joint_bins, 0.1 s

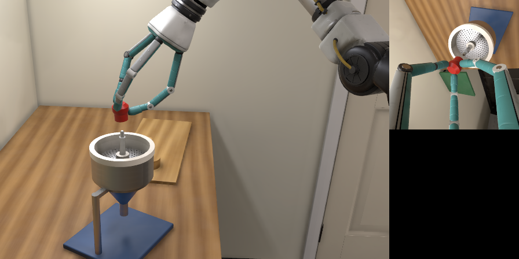R joints 10 123 9 116 -83 66 117, 520 -403 305, 50 -22 -84, -4 96 -27, 25, tips 0 -19 199, 17 9 199, -16 9 199. Torso joints 266. Base. Camera 849 322 617, -51 -75 -41, -84 55 5

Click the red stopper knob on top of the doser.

129 127 127 130 125 127 130 14 128 128 128 128 128 128 128 128 128 128 128 128 128
